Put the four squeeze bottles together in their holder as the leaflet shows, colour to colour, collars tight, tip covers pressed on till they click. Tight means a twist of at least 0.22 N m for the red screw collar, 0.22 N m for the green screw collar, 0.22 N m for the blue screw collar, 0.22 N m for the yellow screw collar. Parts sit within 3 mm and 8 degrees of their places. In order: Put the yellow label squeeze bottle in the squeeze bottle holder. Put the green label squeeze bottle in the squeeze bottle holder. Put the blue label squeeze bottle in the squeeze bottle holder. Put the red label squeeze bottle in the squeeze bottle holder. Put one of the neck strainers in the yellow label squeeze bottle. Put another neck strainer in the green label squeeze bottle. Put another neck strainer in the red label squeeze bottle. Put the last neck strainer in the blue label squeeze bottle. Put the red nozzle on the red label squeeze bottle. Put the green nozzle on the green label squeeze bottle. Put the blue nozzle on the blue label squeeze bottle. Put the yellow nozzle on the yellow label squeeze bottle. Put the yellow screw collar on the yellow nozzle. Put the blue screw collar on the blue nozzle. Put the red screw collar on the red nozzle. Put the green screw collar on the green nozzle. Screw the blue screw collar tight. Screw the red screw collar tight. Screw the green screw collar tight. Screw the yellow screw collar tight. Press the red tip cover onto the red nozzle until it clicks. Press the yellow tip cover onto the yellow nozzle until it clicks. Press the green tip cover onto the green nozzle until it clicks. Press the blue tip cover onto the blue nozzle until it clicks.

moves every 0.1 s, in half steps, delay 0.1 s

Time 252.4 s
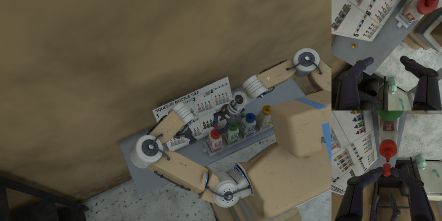C563 R519814379454587481539500408011t500486645i500513645e602736408 L480807364500600500590500456056t500537646i500464647e456716321

hold
hold
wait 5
R504508498
R506514499498500502500
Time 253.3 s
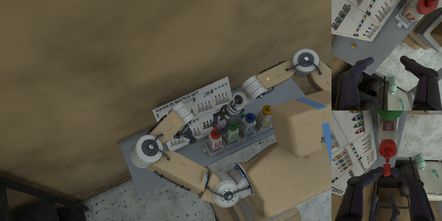C563 R519814379454587481539500408011t500486645i500513645e602737408 L480807364500600500590500456056t500537646i500464647e456716321

R506524499
R504530498
R502526498
R502520498
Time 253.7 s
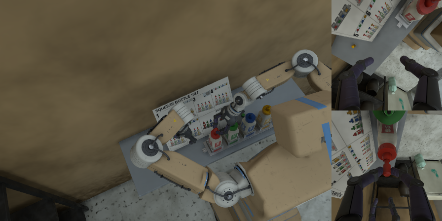C563 R520818379454586480539499408011t500486645i500513645e602740409 L480807364500600500590500456056t500537646i500464647e456716321

R502514498
R502514498
hold
hold
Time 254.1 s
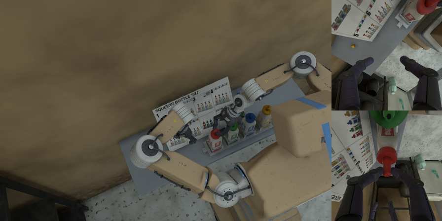C563 R520821378453586480539499408010t500487645i500513645e602742409 L480807364500600500590500456056t500537646i500464647e456716321

hold
R502500498
R502492498
R502492498
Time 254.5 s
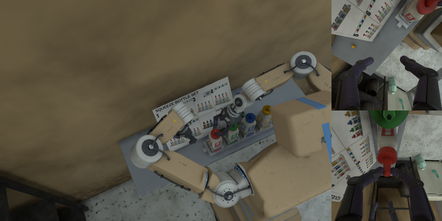C563 R520820379454586480539499408010t500487645i500514645e602742409 L480807364500600500590500456056t500537646i500464647e456716321

hold
hold
hold
R502504498
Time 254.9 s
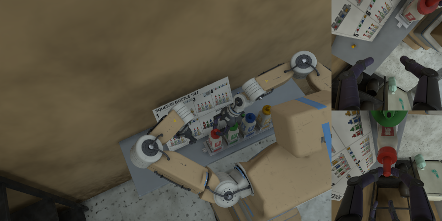C563 R520820379454586480539499408010t500487645i500514645e602741409 L480807364500600500590500456056t500537646i500464647e456716321

R502508498t500516493i500477490
Rt500505498i500492497
Rt500499500i500501500
Rt500497500i500503500
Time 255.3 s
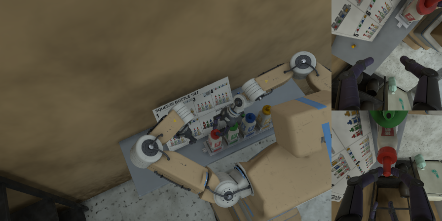C563 R520820378454586480539499408012t500486645i500514646e602742409 L480807364500600500590500456056t500537646i500464647e456716321

Rt500496500i500504500
hold
hold
Rt500499500i500502500
Rt500498500i500502500
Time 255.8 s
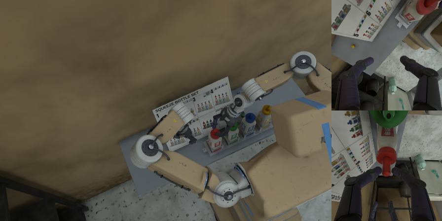C563 R520820378454586480539499408023t500480645i500520646e602742409 L480807364500600500590500456056t500537646i500464647e456716321

hold
Rt500498501i500502501
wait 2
R502486498 L484516505502480498500t500494500i500506500
R506470501 L467532509506458497500t500488500i500512500
R516464505502500498500 L455544510508440495500t500488500i500512500
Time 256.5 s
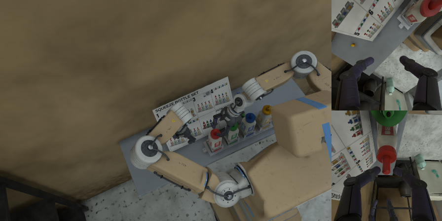C563 R520818378453586480539500408026t500479646i500521647e602741409 L478809365501600501593500464051t500534646i500466647e455717321

R531466513502500496500 L453546510509432493500t500498500i500503500
R556476523503500494500e539464517 L453544508509428493500t500491498i500514496e470554471
R579484535503500490500 L457540508511426491500t500497500i500505499
R595490541505500488500 L459538508509426489500t500489497i500516495
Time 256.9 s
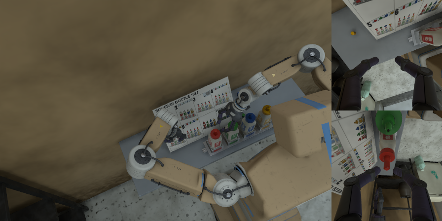C563 R528812382456588482539500408026t500479646i500521647e607735411 L468818367504600508599495512028t500523645i500479645e449727316

R601492541505500486500 L461536509509428489500t500500501i500500501
R604496545505500484500 L463536509507428487500t500502501i500496502
R606496548506498482500 L463536507507426485500
R603496543506498482500 L465534507507428485500
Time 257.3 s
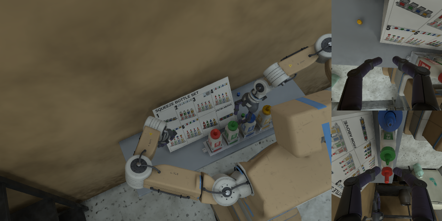C563 R549810392464592485539500408026t500479646i500521647e621729417 L460825370508598516578484560023t500521646i500481646e446735310

R603494543508500481500e560466503 L465532507506428482500
R604496545508500481500e560466499 L465532507506428480500
R604498547508500481500 L463534507504428478500
R602498545506500480500 L465534507504430478500
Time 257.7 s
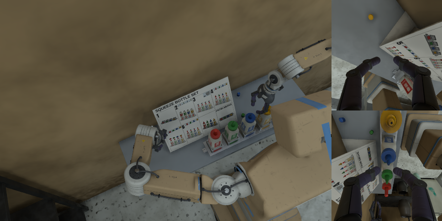C563 R570809401476597490539500408026t500479646i500521647e635724419 L452832372510596524535474590027t500522646i500479646e444742306

R604498545506500480500 L465534507504430476500
R604496545508498483500 L465534507504432474500e497520492
R604496545508498483500 L463536507502432474500
R604498545508500483500 L463538509502432472500
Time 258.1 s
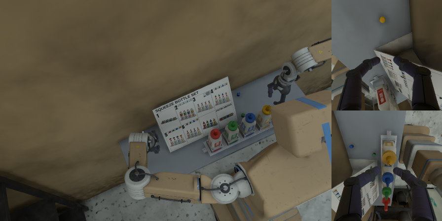C563 R591808411487599495539500408026t500479646i500521647e649720418 L444839374514594532482470594027t500522646i500479646e444747304

R603498543505500484500 L461540509501432470500
R593498538505500486500e554494485 L461540511501432470500
R581498535505500488500e546492484 L459540510501434470500
R564500528e535494485 L457546510501434468500
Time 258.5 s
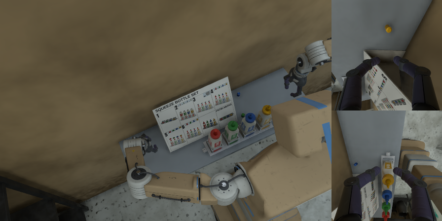C563 R611807420496600499539500408026t500479646i500521647e662719416 L436847376516591539435480573027t500522646i500479646e444753305

R545500518503500494500e525500492 L457550510499438468500
R523500508e508500497 L471548507498452474500
L484540503500466482500
L494524499501480490500
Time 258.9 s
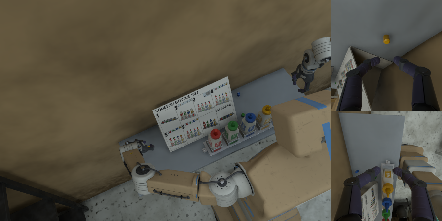C563 R619807424500600500539500408026t500479646i500521647e668719413 L428858378519587545408499540027t500522646i500479646e447764311

hold
hold
hold
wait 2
L502502500
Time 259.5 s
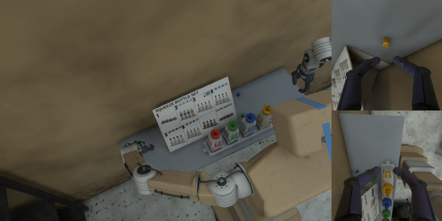C563 R619807424500600500539500408026t500479646i500521647e668719414 L428858379519587546407500537027t500522646i500479646e447765311

hold
hold
L502500500
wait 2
L502512498
L504524498
L502538498
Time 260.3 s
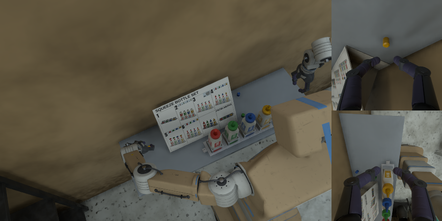C563 R619807424500600500539500408026t500479646i500521647e668719414 L428861379519587546407500537027t500522646i500479646e448767312

L502544498
L502546498
L502540498
L500530498
